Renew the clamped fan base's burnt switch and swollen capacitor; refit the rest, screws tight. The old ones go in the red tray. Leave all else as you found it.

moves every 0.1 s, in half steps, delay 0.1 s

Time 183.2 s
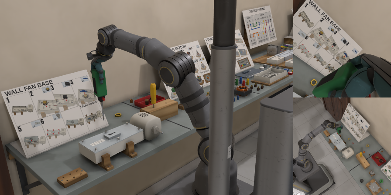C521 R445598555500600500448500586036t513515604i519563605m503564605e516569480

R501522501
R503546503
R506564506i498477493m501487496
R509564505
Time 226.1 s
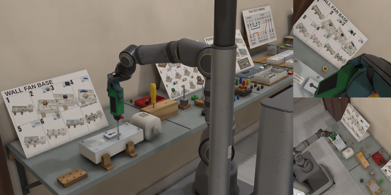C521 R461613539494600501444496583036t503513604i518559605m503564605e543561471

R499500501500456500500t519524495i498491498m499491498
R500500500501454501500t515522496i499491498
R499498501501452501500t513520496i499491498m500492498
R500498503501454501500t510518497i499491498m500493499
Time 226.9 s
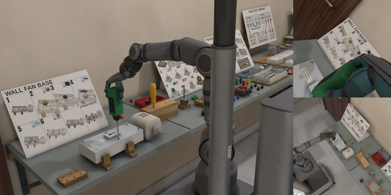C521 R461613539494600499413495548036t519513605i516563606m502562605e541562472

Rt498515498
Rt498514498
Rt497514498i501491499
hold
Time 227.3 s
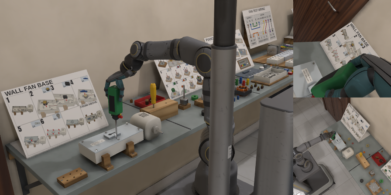C521 R461611539494600499411495545037t517513605i516563605m503562605e541562472

hold
R500488500t498523495i500486497m500493498
R500480500t499533490i500479494m501489497
R500476500t500535488i500477493m501488496
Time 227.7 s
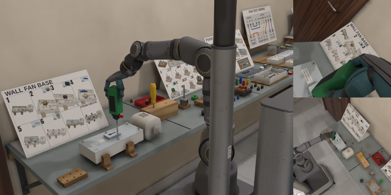C521 R461611539494600499411495545037t515513605i517563606m503562605e541562472

R504478504500502500500t501535488
R516486515500512500500
R532490530500524500500m500487496
R546496547499536499500
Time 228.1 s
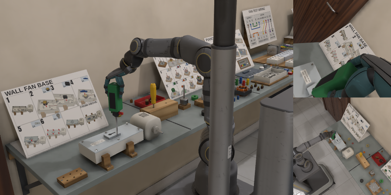C521 R462608540494600499412495548036t513514605i519562606m504563605e542562472

R557498557499544499500
R561498561499548499500
R559498559500550497500
R559498559500550497500
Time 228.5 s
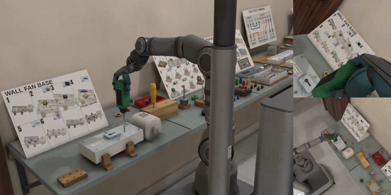C521 R471608548494600500425496566036t513514605i519562606m503563606e544562472

R558498558500548497500
R549504553499540499500
R541510539500530500500
R525510523
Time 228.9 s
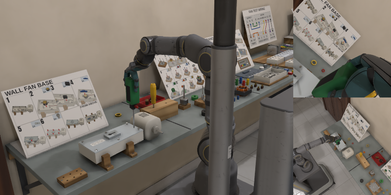C521 R479608557496600501444497583036t513514605i519562606m503563606e543562472

hold
hold
hold
hold
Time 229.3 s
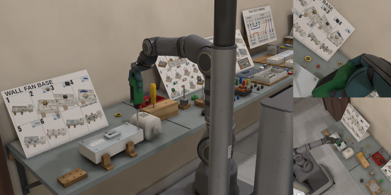C521 R481610559495600501448497585036t513514605i519562606m503563606e543562472

R503500503
R507500504
hold
hold
hold
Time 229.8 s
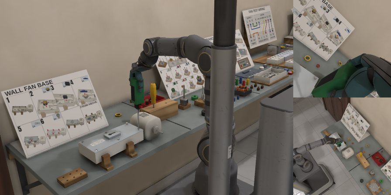C521 R482610559495600501448497585036t513514605i519562606m503563606e543562472

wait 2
R500502503
R500508503500502500500
R500512503
R500514503
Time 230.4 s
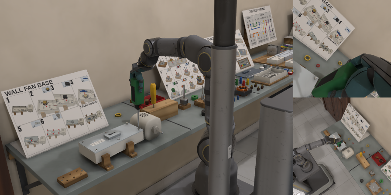C521 R482611560495600501449497586036t513514605i519562606m503563606e543562472

R499516501
hold
R499512501499500499500
R499510501
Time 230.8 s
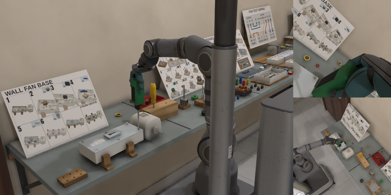C521 R482611560495600502449496586036t512514605i519562606m503563605e543561473

hold
hold
hold
hold
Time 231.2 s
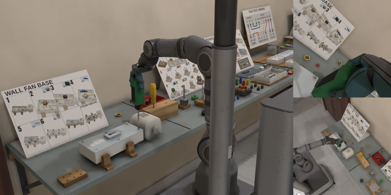C521 R482611560495600501449496586036t512514605i519562606m503563605e543562473

hold
hold
R499510501
hold
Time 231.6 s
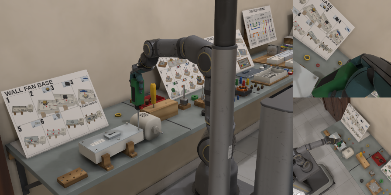C521 R482611560495600501449496586036t512514605i519562606m503563605e543562473

hold
hold
R499510501499502499500
hold
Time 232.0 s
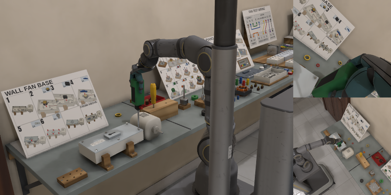C521 R482612560495600501449496586036t512514605i519562606m503563605e543562473

R499510501
hold
R499510501
hold
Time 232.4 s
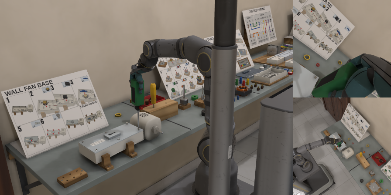C521 R482612560496600501450497586036t512514605i519562606m503563605e542562473

hold
Rt505535488
hold
R499510501
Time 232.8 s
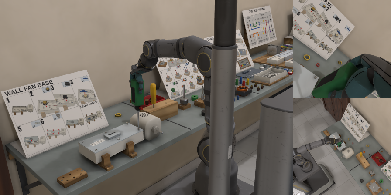C521 R482612560496600501450497586036t513514605i519562606m503563605e542562473

hold
hold
hold
R500510500
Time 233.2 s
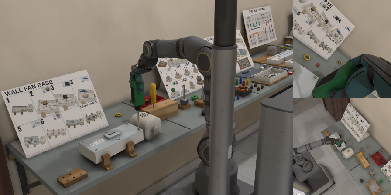C521 R482612560496600501450497586036t513514605i519562606m503563605e542562473

hold
hold
R499510501
hold
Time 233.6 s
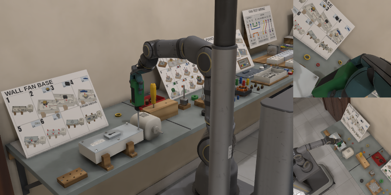C521 R482612560496600501450497586036t513514605i519562606m503563605e543562473

R500510500500502500500
hold
hold
R500510500
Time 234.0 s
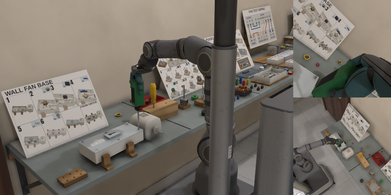C521 R482613560495600502450496587036t513514605i519562606m503563605e543562473

R499510501499500499500
hold
hold
hold
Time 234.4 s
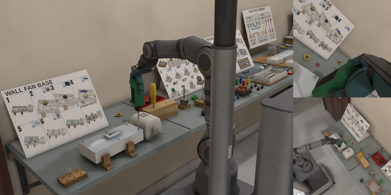C521 R482613560495600501450496587036t514514605i519562606m503563605e543562473

R499510501
hold
Rt502535488i498477493
hold
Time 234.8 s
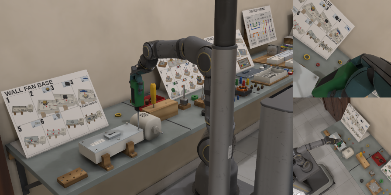C521 R482613560495600501450496587036t513514605i518562606m503563605e543562473

hold
R500510503
R500510503499502499500
Rt514536488i499481494m500485495
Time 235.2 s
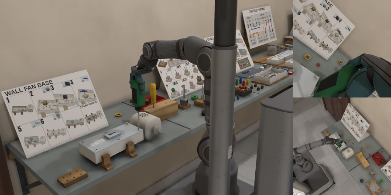C521 R482613559495600502449496586035t500514603i518558605m504564605e543562473

R502510504t520536489i499484495
R500498503500500500500t523536489
Rt524536489i499484495
Rt525537488
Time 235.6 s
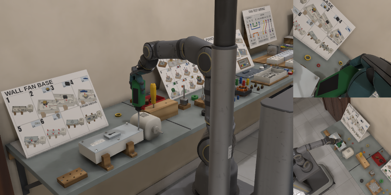C521 R482613559495600502448496585035t499514603i518558605m505564605e543562472

hold
Rt525537487
R500500503499504499500t526536488i498484495m499486496
R499500504499492499500t524530492i498488497m498488497
R501500501500478500500t522526495i498491498m498489497
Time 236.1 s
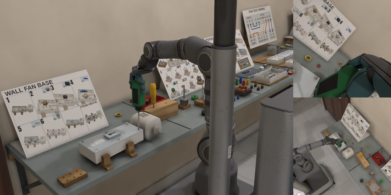C521 R482613559495600502447496585035t501513603i518558605m505564605e543562473

R500500503500464500500t520523496i498492498m498490497
R500500503500458500500t518521496i499493498m498491497
R499500499503454500500t516520497i499493498m499492498
R497498500503452500500t513518497
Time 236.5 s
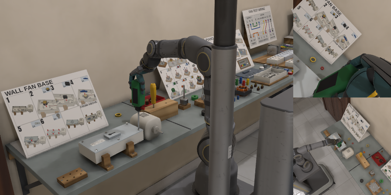C521 R482613559495600501432496573037t508513604i517561605m503564605e541562474

R501498501503452503500
R500496503501456501500t509517497
R499492501501466501500t506516498m500494499
R501488501501478501500
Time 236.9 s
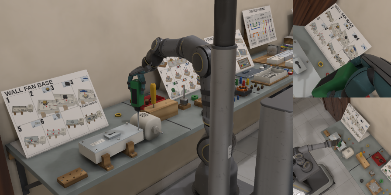C521 R482613559494600500415495553037t516513604i517562605m502562605e538562476

R499488501500488500500t501515498
Rt499515498
Rm501496499
Rt497515498i501491499
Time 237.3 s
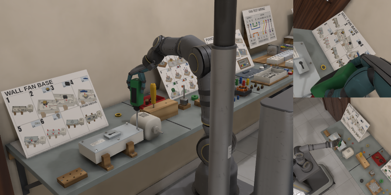C521 R482611559494600500411495546037t518513605i516562605m502562605e537562477

hold
hold
R501490501t498518496i500489498m500494498
R501482501t499528492i500482495m500491497
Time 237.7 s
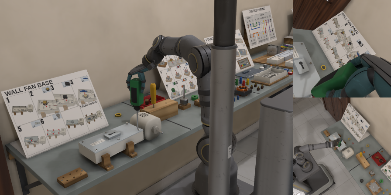C521 R481612559494600500411495546037t516513605i517563606m503562606e537563477

R501476501t500536488i500477493m500488496
R499478501500502500500
R490484510500512500500
R481490520500524500500
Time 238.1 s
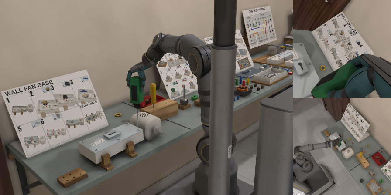C521 R482609560494600500412495547036t514514605i518562606m502562606e537563477

R471496533500536500500
R463496542499542499500
R457498542500546497500
R457498545500548497500
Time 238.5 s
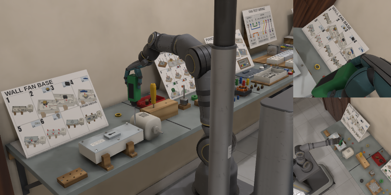C521 R477608564495600501422495562036t513514605i519562606m502562606e532564479

R459498543500548497500
R461498541501546499500
R467504535501540499500
R477508527500530500500t501535488m501487495
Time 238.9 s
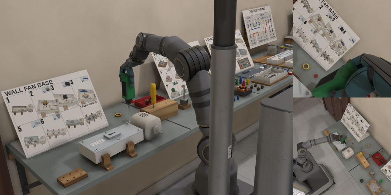C521 R471608571497600501440497580036t513514605i519562606m502563606e524566481

R486508517500518500500
R495506509
hold
hold
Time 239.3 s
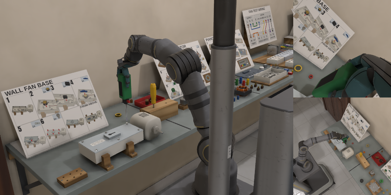C521 R468610574497600502448497586036t512514605i519562606m503563605e521567482

hold
hold
R501500501
R501504501t504535488i498478493
R501510501
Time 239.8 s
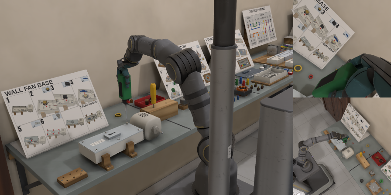C521 R468610574497600502448497586036t511514605i518562606m503563605e521567482

R500514500
R500514500
R500516500
hold
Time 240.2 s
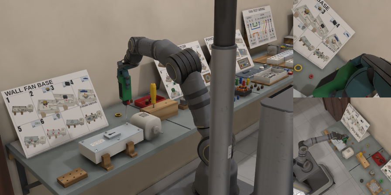C521 R468611573496600502448496585036t512514605i517562606m503563605e521567482

R499512501
hold
R500510503499502499500
R500510503
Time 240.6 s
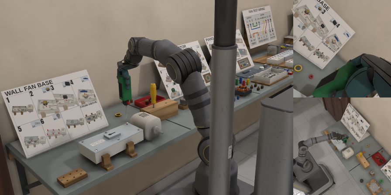C521 R468611573496600502448496586036t512514605i517562605m503563605e521567482

hold
hold
hold
R500510500
